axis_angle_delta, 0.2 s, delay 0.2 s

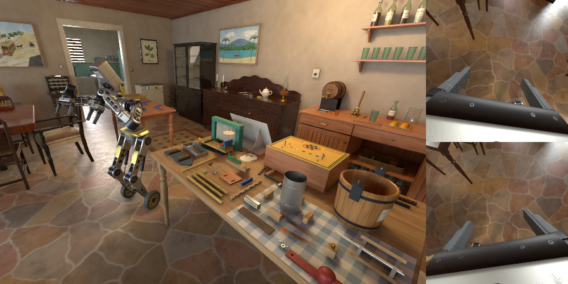R 417 -180 319, 53 11 -84, 21 -98 0, 110. L 418 187 321, 53 -11 -84, -20 -98 0, 110. Base. Camera 1152 1556 729, -81 -44 -39, -49 87 2

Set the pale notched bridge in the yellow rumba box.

right position: 0.0 0.0 0.0; rotation: 0.17 -0.98 0.00 0.1
left position: 0.0 0.0 0.0
base: 7.0 0.2 2.6
